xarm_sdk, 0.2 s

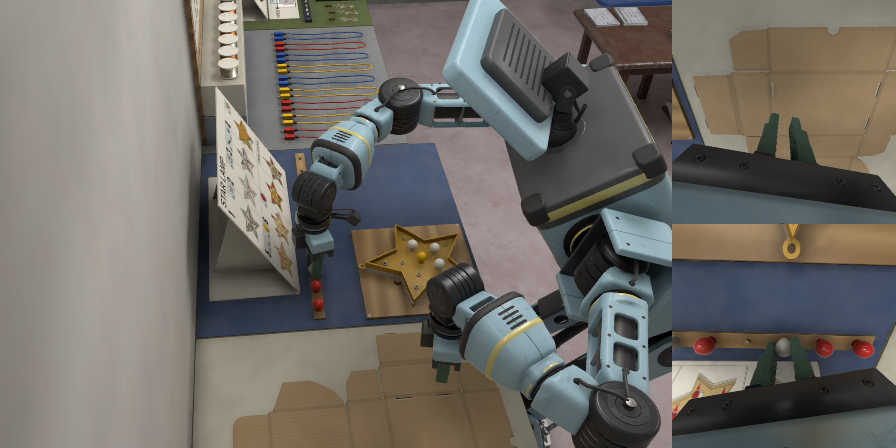R 594 -3 28, 0 0 -100, -35 94 0, 21. L 361 338 112, -1 0 -100, 13 99 0, 16. Base. Camera 569 1186 1222, -1 -74 -67, -100 0 1
right.set_servo_cartesian([594.2, -3.4, 28.2, 180.0, 0.2, -159.5])
right.set_gripper_position(160)
left.set_servo_cartesian([360.8, 337.9, 112.1, -180.0, -0.5, 172.5])
left.set_gripper_position(126)
base.move(0.0, 0.0, 0.0)

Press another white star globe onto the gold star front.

right.set_servo_cartesian([593.7, -2.6, 42.2, 179.9, 0.2, -159.5])
right.set_gripper_position(75)
left.set_servo_cartesian([360.8, 337.9, 112.0, -180.0, -0.5, 172.5])
